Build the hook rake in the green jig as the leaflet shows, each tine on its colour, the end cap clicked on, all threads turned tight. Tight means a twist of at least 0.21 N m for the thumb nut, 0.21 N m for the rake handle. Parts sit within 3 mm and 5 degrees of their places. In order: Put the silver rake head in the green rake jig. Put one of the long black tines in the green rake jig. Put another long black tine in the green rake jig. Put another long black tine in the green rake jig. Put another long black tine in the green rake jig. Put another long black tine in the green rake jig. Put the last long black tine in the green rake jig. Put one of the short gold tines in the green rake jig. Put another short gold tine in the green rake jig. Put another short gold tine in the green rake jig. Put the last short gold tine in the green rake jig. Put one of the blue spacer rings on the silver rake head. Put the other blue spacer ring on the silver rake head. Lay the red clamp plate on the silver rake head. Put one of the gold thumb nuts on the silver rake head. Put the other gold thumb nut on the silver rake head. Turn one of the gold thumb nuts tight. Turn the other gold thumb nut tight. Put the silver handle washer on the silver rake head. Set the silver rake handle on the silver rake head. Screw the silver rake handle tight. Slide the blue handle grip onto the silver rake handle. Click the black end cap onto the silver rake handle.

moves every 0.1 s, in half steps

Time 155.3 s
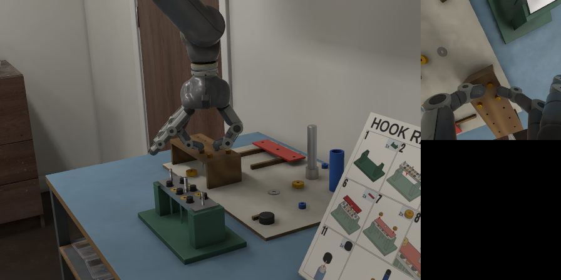C518 R491615577500600500400500503019t500478658i530624657m500520661r470624657e429479538

R501530498
R500520500
hold
R500502500
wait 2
Rt500506500m500495500
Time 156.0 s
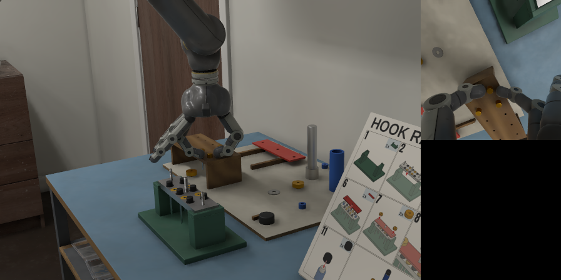C518 R491619577500600500400500503019t500478658i530624657m500520660r470624657e430481539

hold
Rm500495500
Rt500504500m500495500
Rt500498500m500499500
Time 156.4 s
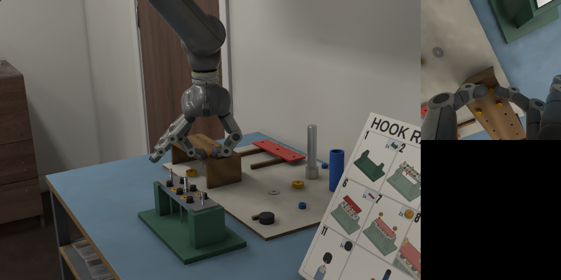C518 R491619577500600500400500503010t500482658i530624657m500516660r470624657e430481539

Rt500500499i500499501m500497498r500498502
Rt500501498i500495505m500496497r500493506
Ri500492507
Rt500503499i500491507m500496499r500492506
